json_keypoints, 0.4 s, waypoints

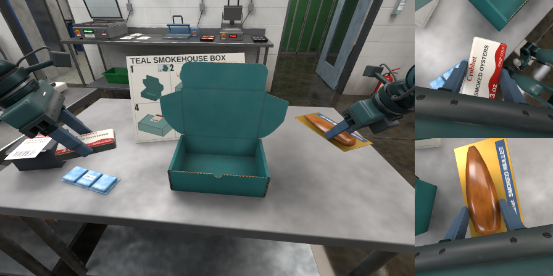R 558 -307 136, 45 21 -87, 41 -91 -1, 54. L 406 285 182, 21 -39 -90, -86 -50 1, 57. Base. Head 5 36. Camera 117 7 412, 81 7 -58, 8 -100 0
{"right": {"points": [504.2, -331.5, 240.1, 542.8, -272.9, 135.8, 573.1, -340.6, 135.4]}, "left": {"points": [380.7, 331.3, 289.7, 372.9, 265.4, 182.5, 439.8, 304.4, 181.6]}, "base": [0.0, 0.0, 0.000], "head": [0.084, 0.620]}

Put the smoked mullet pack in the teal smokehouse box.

{"right": {"points": [406.7, -338.9, 262.7, 422.7, -274.0, 158.0, 469.4, -318.2, 157.5]}, "left": {"points": [380.2, 331.3, 290.2, 376.8, 268.0, 182.8, 435.1, 302.1, 182.1]}, "base": [-0.1, 0.1, 0.000]}
